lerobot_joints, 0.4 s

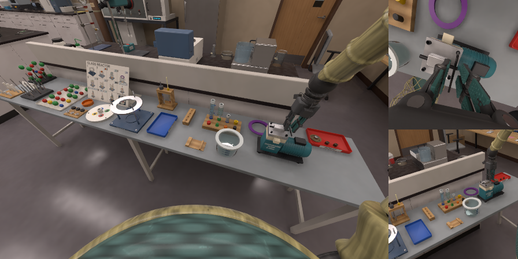R joints 151 15 -20 112 0 -37 172, 628 -477 204, -1 5 -100, -30 -95 -5, 24. Torso joints 622. Base. Head 0 46. Camera 131 -1 692, 70 0 -72, 0 -100 0
{"j1.pos": 150.5, "j2.pos": 15.4, "j3.pos": -20.4, "j4.pos": 111.9, "j5.pos": -0.4, "j6.pos": -36.9, "j7.pos": 172.4, "grip.pos": 21, "t1.pos": 622.1, "forward.pos": 0.0, "left.pos": 0.0, "turn_left.pos": 0.0, "pan.pos": 0.1, "tilt.pos": 45.9}

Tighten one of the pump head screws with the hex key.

{"j1.pos": 151.0, "j2.pos": 12.1, "j3.pos": -21.9, "j4.pos": 112.4, "j5.pos": 2.2, "j6.pos": -37.4, "j7.pos": 162.5, "grip.pos": 21, "t1.pos": 621.7, "forward.pos": 0.0, "left.pos": 0.0, "turn_left.pos": 0.0, "pan.pos": 0.1, "tilt.pos": 45.9}
